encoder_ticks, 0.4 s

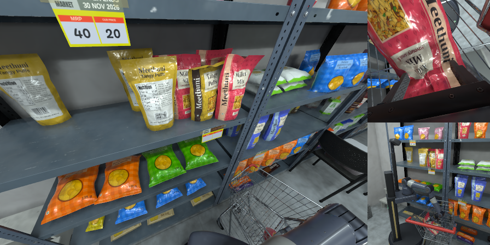R joints 57 99 46 -4 86 -3, 243 -310 671, -48 61 -63, -79 -62 0, 88. Torso joints 577. Base. Head 13 38. Camera 25 172 1616, 77 18 -61, 23 -97 0
2696,3175,2571,2003,3028,2016,88,577,0,0,2048,2201,2476

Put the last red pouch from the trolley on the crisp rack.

2696,3172,2585,2004,3017,2017,88,577,0,0,2048,2200,2476
